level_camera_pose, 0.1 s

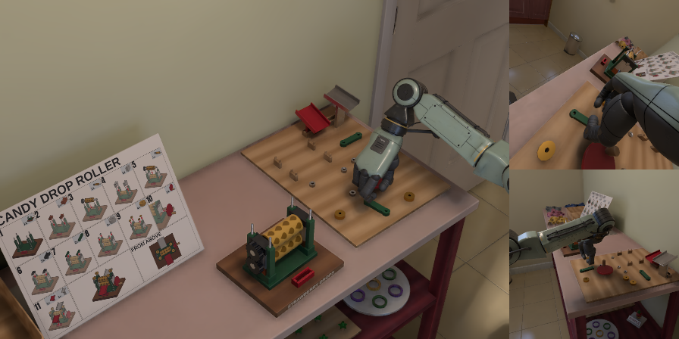R 298 1302 1402, 0 100 0, -68 -1 -73, 10, tips 22 35 127, 24 75 129, 8 52 88, -13 49 78. Base. Camera 1358, 0 66 75, 100 0 0
R574825600500600500432499427010t500500500i500500500m500500500r500500500 B500500500

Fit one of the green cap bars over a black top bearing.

R575830601500600500432500427014t500498502i499504502m500500502r500500501
